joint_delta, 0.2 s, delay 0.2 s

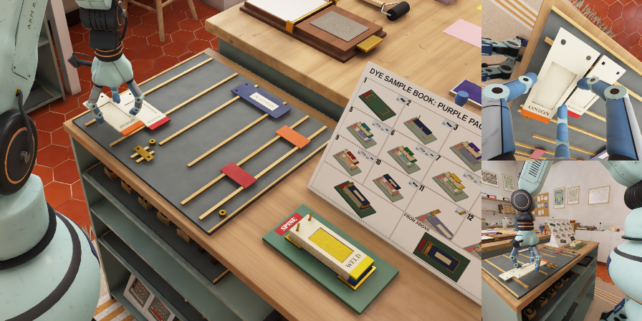R joints -34 36 114 -8 25 40, 365 255 62, 1 0 -100, 100 1 1, 64, tips 0 -51 147, 30 18 146, -29 18 147. Torso joints 303. Base. Camera -174 -638 880, 53 48 -70, 70 -72 3

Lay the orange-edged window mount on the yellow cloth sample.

R597465560515470391485t500512499i500493499m500492499 B500500500
